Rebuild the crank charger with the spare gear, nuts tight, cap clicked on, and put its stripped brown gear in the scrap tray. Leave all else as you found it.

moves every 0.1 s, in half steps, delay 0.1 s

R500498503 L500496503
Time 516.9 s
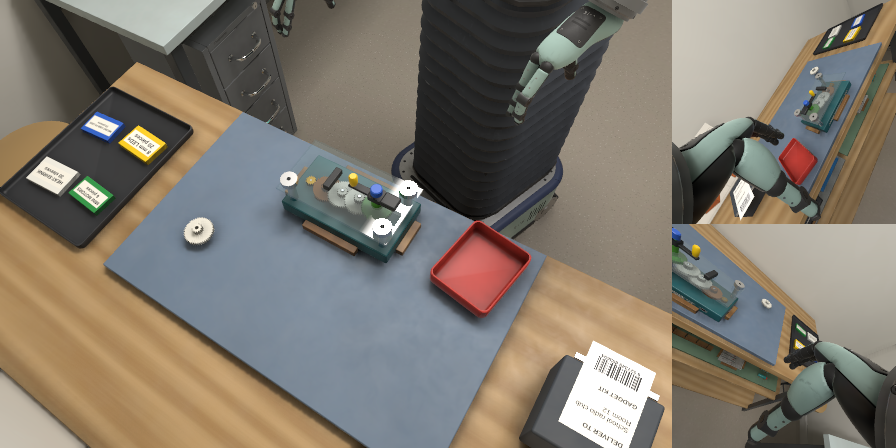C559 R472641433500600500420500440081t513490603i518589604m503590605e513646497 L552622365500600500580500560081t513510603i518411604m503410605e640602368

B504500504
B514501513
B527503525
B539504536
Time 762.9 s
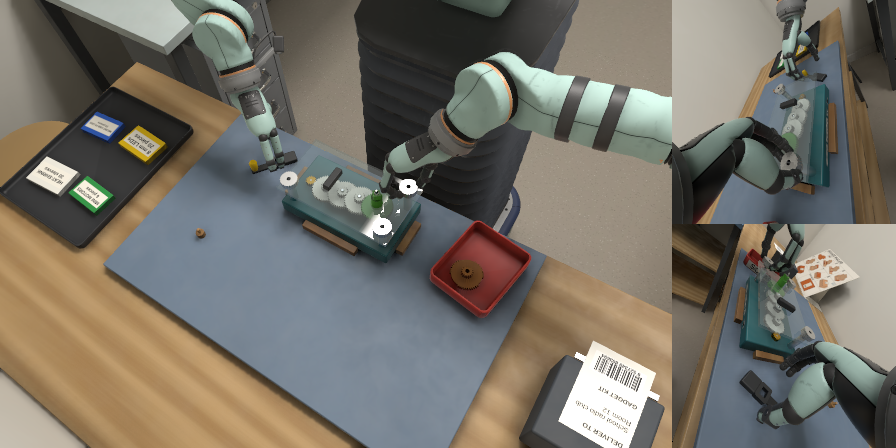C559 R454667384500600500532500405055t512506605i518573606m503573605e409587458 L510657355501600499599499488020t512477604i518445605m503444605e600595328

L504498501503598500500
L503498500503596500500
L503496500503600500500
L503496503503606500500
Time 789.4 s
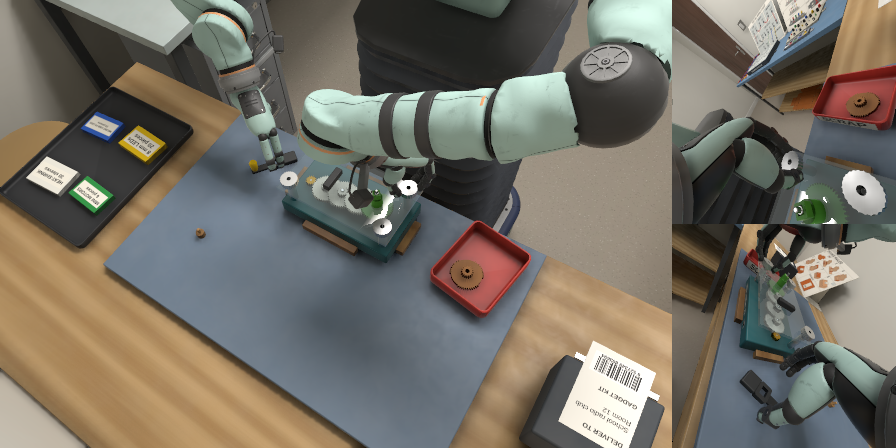C559 R454667384500600500533500405055t512506605i518573606m503573605e409587458 L510657355500600501407500463020t513478604i519444605m503446605e552587331

Lt501486496i499508498m501504498
Lt500494498i499504499m500502499
L504496501499498501500t500501500i500499500m500499500
L504496501499464501500t500501500i500499500
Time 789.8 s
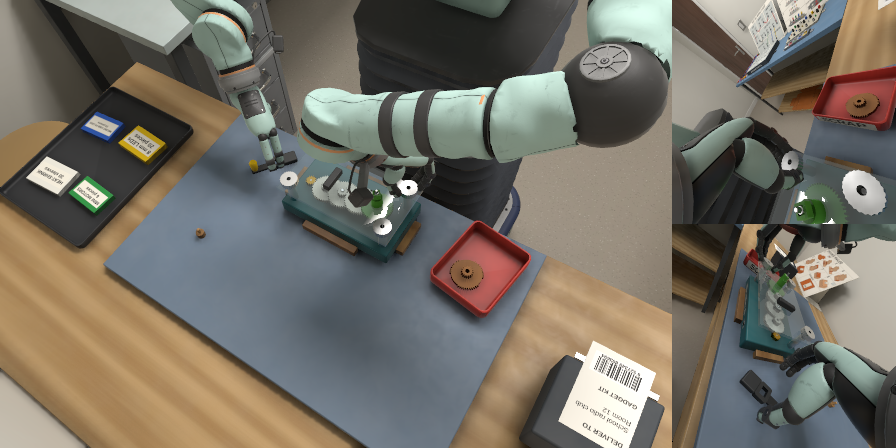C559 R454667384500600500533500405055t512506605i518573606m503573605e409587458 L510657355500600500409499458023t513479604i518443605m503445605e552587331

L504496501500420500500t500501500i500498500m500498500
L503498500500398500500t500502500i500498500m500497500
L504498498501394501500t501503500i500497500m500496500e570504478
L506498500501394501500i500499500
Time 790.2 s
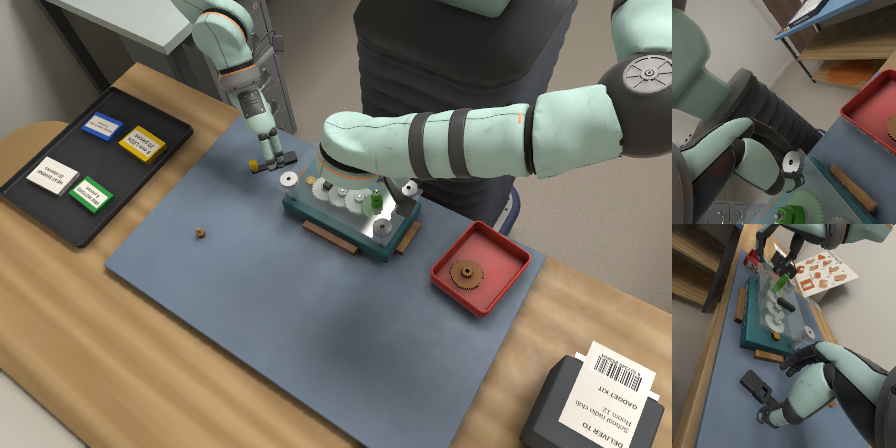C559 R454667384500600500533500405055t512506605i518573606m503573605e409587458 L510657355500600499463500407029t513482605i518440605m503442605e563588327

L503498500501392501500i500499500m500496500
L503496500501392501500
L503498500500394500500t499500500e585490494
L503498500500392500500i499499500
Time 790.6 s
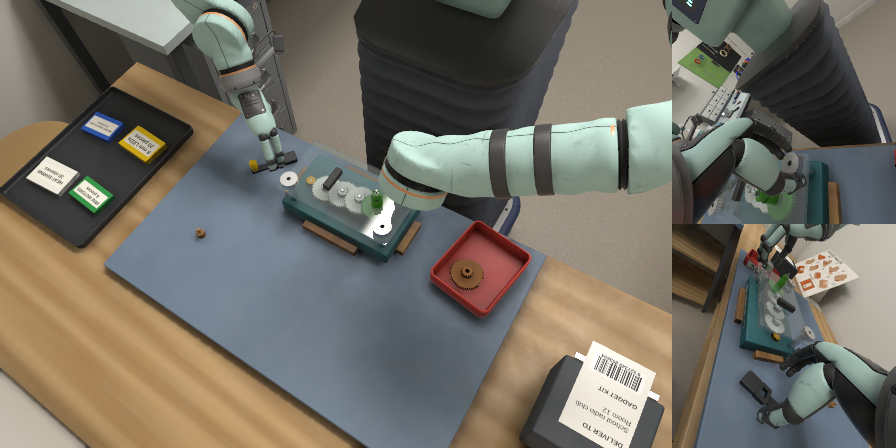C559 R455667384500600500533500405055t512506605i518573606m503573605e409587458 L510657355501600499533499406031t513483605i518440605m503439605e582587324

L503498500500392503500
L504498501500402503500m501500500
L503496503500412503500
L502496507500416503500e537524507
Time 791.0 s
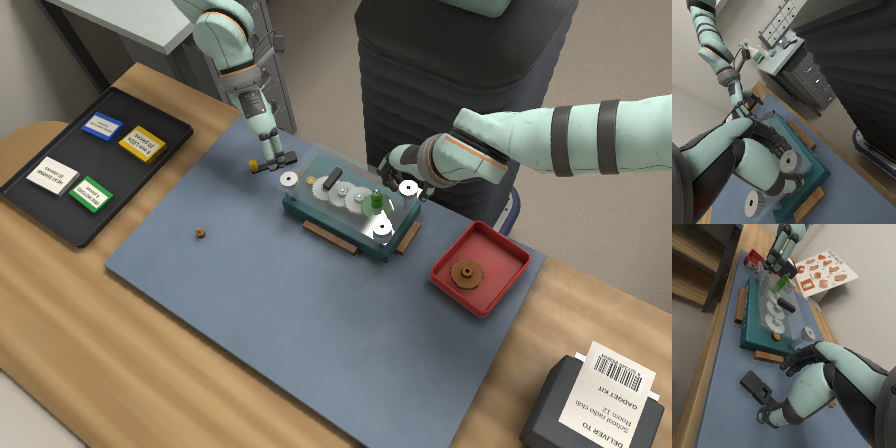C559 R455667384500600500533500405055t512506605i518573606m503573605e409587458 L510657354501600499589499454032t513483605i518439605m503439605e593581324

L502498507501412501500
L501498501499404501500
L500496500497398503500
L500496500497394503500
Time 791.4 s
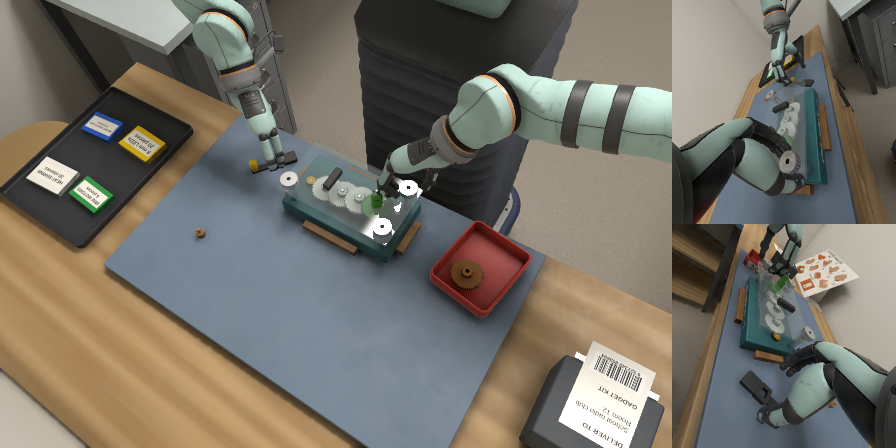C559 R455667384500600500533500405055t512506605i518573606m503573605e409587458 L511657355501600501594499534032t512483605i517439605m504439605e598597328

L499496501497392503500
L499496501497392500500
L501498501497394497500e418580535
L501498501496402499500
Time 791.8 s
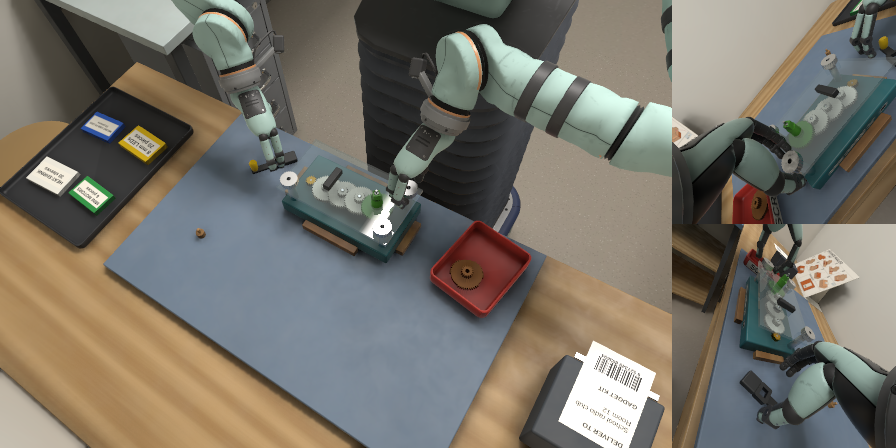C559 R454667384500600500533500405055t512506605i518573606m503573605e409587458 L511657355500600502548498588032t512483605i517439605m504439605e585615334

L500496503494438500500
hold
L501498501
hold
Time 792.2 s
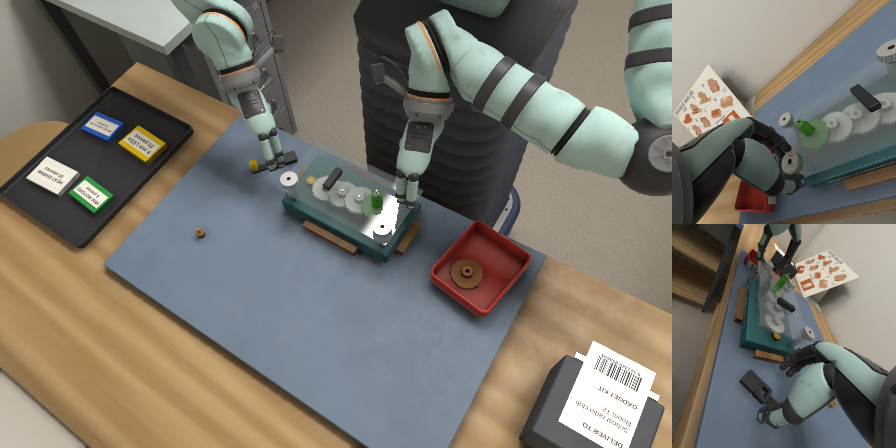C559 R454667384500600500533500405055t512506605i518573606m503573605e409587458 L510657355499600500523500597032t512483605i517439605m504439605e578620337

hold
hold
Lt500494500i500505500m500505500
hold
Lm500505500
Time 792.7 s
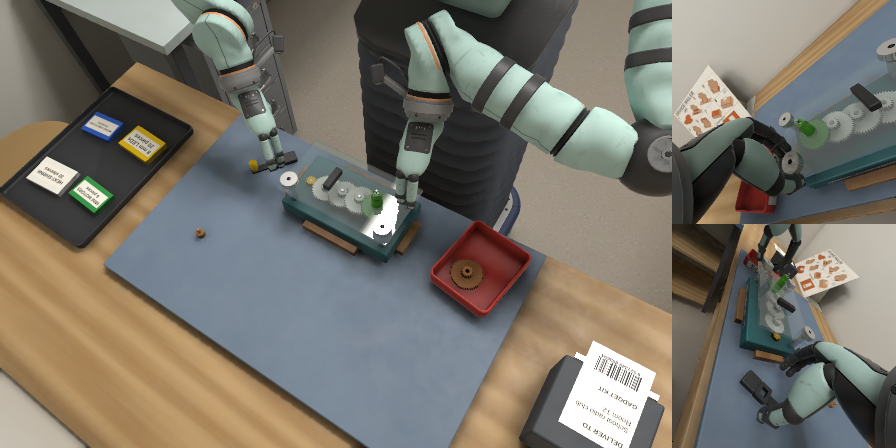C559 R454667384500600500533500405055t512506605i518573606m503573605e409587458 L510657355500600500523500597026t513480605i517442605m504442605e578620337

Lt501500500i501500500m500506500
hold
L501496501500506500500t500495499i500503499m500501499
L503498503501540499500t500488497i499507498m500502498
